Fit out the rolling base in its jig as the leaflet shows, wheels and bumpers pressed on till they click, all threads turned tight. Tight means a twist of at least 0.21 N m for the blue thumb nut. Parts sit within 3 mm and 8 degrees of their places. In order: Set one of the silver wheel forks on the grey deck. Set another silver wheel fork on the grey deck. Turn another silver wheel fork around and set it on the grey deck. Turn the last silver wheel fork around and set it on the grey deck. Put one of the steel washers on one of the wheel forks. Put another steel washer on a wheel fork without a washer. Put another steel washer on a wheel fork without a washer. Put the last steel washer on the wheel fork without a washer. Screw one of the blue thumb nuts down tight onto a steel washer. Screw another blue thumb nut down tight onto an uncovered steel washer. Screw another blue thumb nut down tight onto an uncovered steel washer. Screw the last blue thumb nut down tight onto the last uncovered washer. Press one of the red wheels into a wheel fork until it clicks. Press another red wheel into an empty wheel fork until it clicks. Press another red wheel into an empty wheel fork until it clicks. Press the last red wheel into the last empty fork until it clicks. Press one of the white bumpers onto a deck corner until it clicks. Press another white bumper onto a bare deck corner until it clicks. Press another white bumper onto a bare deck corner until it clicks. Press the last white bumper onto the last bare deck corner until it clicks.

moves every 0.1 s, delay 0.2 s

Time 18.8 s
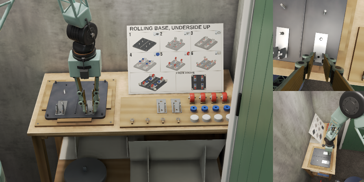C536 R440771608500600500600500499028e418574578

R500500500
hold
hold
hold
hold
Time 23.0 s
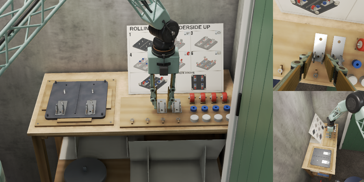C536 R515773612500600500600500499042e455596567

R500500500500500500476
hold
hold
hold
hold
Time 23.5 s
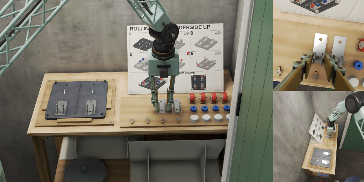C536 R515774612500600500600500499029e456597568

hold
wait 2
R500489500
R499478500500503500500
R498469500500511500500
R495469502500520500500
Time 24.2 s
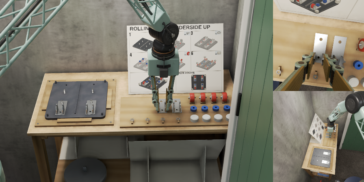C536 R515773612500600500600500499028e456597567

R485472508500527500500
R472478513500531501500
R462488518499534501500
R457496520499535501500
R455500521500535501500
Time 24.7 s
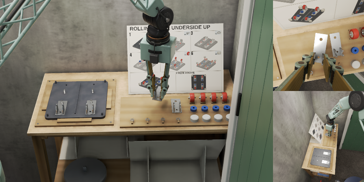C536 R508758615501600501593500462028e446586565

R456500520500534501500
R456500520501534502500
R456500521501535502500
R457500520500535501500
R457500520500534501500
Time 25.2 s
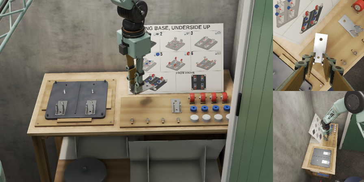C536 R486757625501600500552499415028e433580572

R457500520501534501500
R456500520501534502500
R456499520501534502500
R457499520500534502500
R457500520500534501500
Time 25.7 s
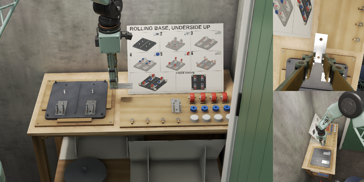C536 R463757635501600500491500400028e420577580

R456500521501534501500
R456500521501534501500
R457499520501534501500
R457500520501534501500
R459500519501533501500
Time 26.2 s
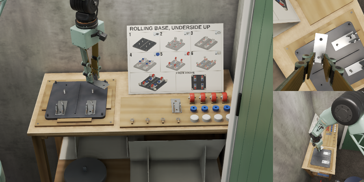C536 R442757644501600500439500420028e406575587

R462500518501530502500
R465501516501527502500
R469503514501525502500
R474506512500522501500
R480509510500518501500
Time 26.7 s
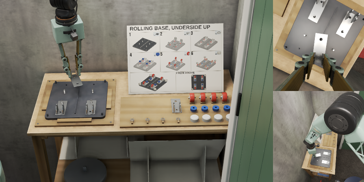C536 R419757654501600500404501472028e393575593

R487513506500512501500
R495514502501506501500
R499511500
R500505500
hold
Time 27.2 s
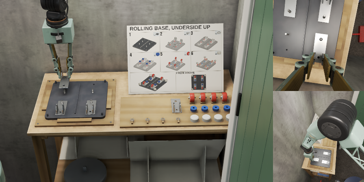C536 R409763659500600499400500500028e388579599

hold
R500502500
R500505500500501500500
R500507500
R500507500
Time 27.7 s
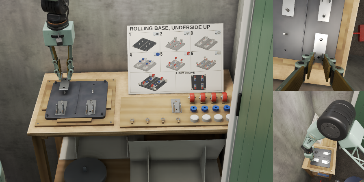C536 R409765659500600500400500500028e389580599

R500507500
R500508500
R500508500
R500507500
R500506500
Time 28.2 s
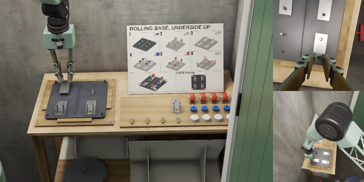C536 R409769659500600500400500501028e390582602

R500505500
R500504500
hold
hold
R500501500500500500514
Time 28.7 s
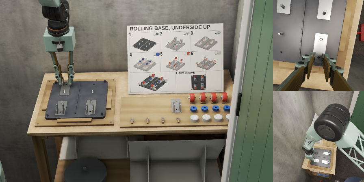C536 R409771659500600500400500501028e390584603

R500500500
hold
hold
hold
hold
